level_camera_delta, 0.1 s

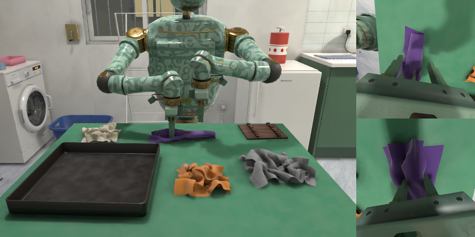R -28 456 1039, -1 100 -3, 4 3 100, 39. L 85 371 1017, 0 99 14, -4 14 -99, 64. Base. Camera 479, 0 36 93, 100 1 0

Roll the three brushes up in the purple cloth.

R501504501504500500492 L500500500500500500500 B500500500
